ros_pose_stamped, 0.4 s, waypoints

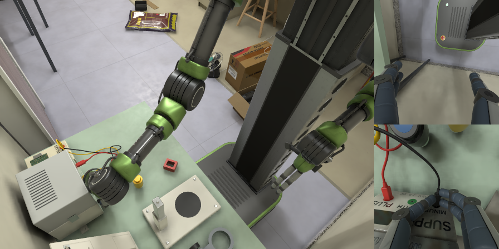R 648 -102 44, 9 -6 -99, -20 98 -8, 4, tips 0 -10 144, 12 13 146, -12 11 147. L 92 221 72, 20 0 -98, -98 0 -20, 126, tips 0 75 145, 12 -74 147, -12 -74 147. Base. Camera 624 283 873, -38 -46 -81, -81 59 4
right_pose: {position: {x: 0.6481, y: -0.1020, z: 0.0441}, orientation: {x: -0.101, y: 0.993, z: -0.037, w: 0.042}}
right_gripper: {position: 0.0044}
right_thumb: {thumb_x: 0.0000, thumb_y: -0.0096, thumb_z: 0.1436}
right_index: {index_x: 0.0115, index_y: 0.0126, index_z: 0.1460}
right_middle: {middle_x: -0.0115, middle_y: 0.0112, middle_z: 0.1470}
left_pose: {position: {x: 0.0919, y: 0.2207, z: 0.0722}, orientation: {x: -0.704, y: 0.703, z: -0.072, w: 0.069}}
left_gripper: {position: 0.1261}
left_thumb: {thumb_x: 0.0000, thumb_y: 0.0752, thumb_z: 0.1454}
left_index: {index_x: 0.0115, index_y: -0.0741, index_z: 0.1465}
left_middle: {middle_x: -0.0115, middle_y: -0.0741, middle_z: 0.1465}
base: {forward: 0.0000, left: 0.0000, turn_left: 0.000}

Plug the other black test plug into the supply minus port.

right_pose: {position: {x: 0.6488, y: -0.1024, z: 0.0446}, orientation: {x: -0.098, y: 0.993, z: -0.038, w: 0.048}}
right_gripper: {position: 0.0000}
right_thumb: {thumb_x: 0.0000, thumb_y: 0.0095, thumb_z: 0.1339}
right_index: {index_x: 0.0115, index_y: -0.0037, index_z: 0.1391}
right_middle: {middle_x: -0.0115, middle_y: -0.0077, middle_z: 0.1385}
left_pose: {position: {x: 0.0919, y: 0.2207, z: 0.0721}, orientation: {x: -0.704, y: 0.703, z: -0.072, w: 0.069}}
base: {forward: -0.0002, left: 0.0000, turn_left: 0.000}
